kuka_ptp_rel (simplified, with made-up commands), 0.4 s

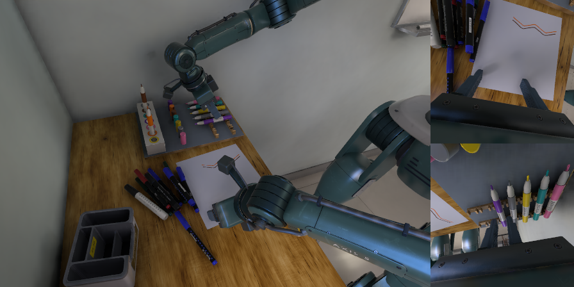R joints 19 54 -31 78 64 -104 15, 323 -439 56, -46 5 -89, -12 -99 0, 20. L joints 52 -2 -90 57 75 -45 -37, 429 -151 16, -1 -51 -86, -100 2 0, 80. Torso joints 466. Base. Camera 603 86 501, -34 -63 -70, -89 45 4

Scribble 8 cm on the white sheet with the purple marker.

R: PTP_REL {A1 -0.11, A2 -1.45, A3 -0.81, A4 -2.44, A5 -1.27, A6 1.82, A7 -1.07}
